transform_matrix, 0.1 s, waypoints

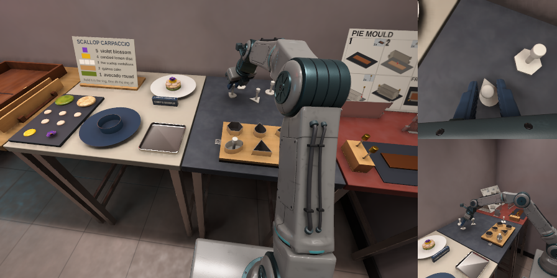R 756 140 54, 48 26 -84, 49 -87 0, 26. Base. Camera 3 160 486, 68 8 -72, 12 -99 0
matrix: 0.730 0.489 0.478 0.756 0.412 -0.872 0.264 0.140 0.546 0.004 -0.838 0.054; gripper: 0.026
base: 0.000 0.000 0.000

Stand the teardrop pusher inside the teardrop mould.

matrix: 0.734 0.479 0.481 0.755 0.400 -0.878 0.264 0.140 0.549 -0.001 -0.836 0.054; gripper: 0.000
